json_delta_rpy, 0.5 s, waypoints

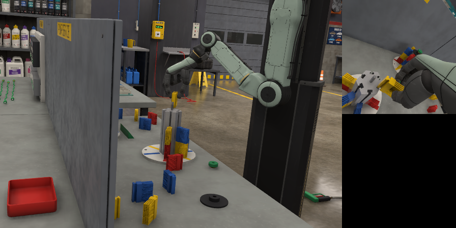R 107 -400 247, 0 -1 -100, 42 -91 1, 14, tips 20 40 148, 31 73 149, 9 73 150, -14 51 67. Base. Camera 1390 374 510, -83 -51 -23, -54 84 7

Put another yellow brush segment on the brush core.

{"arm": {"position": {"x": -0.3, "y": -0.6, "z": -10.6}, "grip": 0.00, "thumb": {"thumb_x": 1.1, "thumb_y": 16.0, "thumb_z": -5.0}, "index": {"index_x": -1.3, "index_y": -7.7, "index_z": -2.3}, "middle": {"middle_x": -0.7, "middle_y": -8.4, "middle_z": -3.3}, "ring": {"ring_x": 0.0, "ring_y": -0.8, "ring_z": 0.5}}}
